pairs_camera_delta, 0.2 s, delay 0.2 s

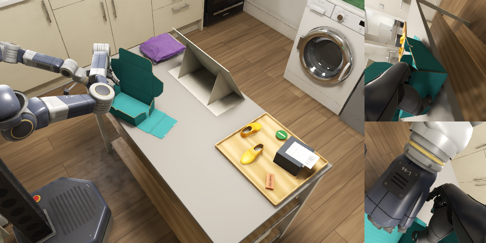R -356 -197 1529, 42 58 70, -75 -21 62, 50, tips 15 3 124, 15 91 125, 6 44 74, -10 40 66, -21 39 60. L -366 -120 1531, 41 29 87, -72 -48 50, 9, tips 14 -33 122, 21 -57 124, 4 -56 124, -13 -54 120, -26 -51 106. Base. Camera 1111, 0 -65 -76

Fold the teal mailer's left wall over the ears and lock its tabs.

R: position x=-6 y=-2 z=+6 rotation rx=-1.2 ry=-3.5 rz=-8.6 grip=-1 thumb thumb_x=+0 thumb_y=+0 thumb_z=+0 index index_x=+0 index_y=+0 index_z=+0 middle middle_x=+0 middle_y=+0 middle_z=-1 ring ring_x=+0 ring_y=+0 ring_z=+0 little little_x=+0 little_y=+0 little_z=+0 | L: position x=+0 y=+0 z=+0 rotation rx=+0.0 ry=+0.1 rz=+0.0 grip=-4 thumb thumb_x=+2 thumb_y=-8 thumb_z=-1 index index_x=-1 index_y=+1 index_z=+0 middle middle_x=+0 middle_y=+0 middle_z=+1 ring ring_x=+0 ring_y=+0 ring_z=+1 little little_x=-1 little_y=-6 little_z=+3 | base forward=+0 left=+0 turn_left=+0.0
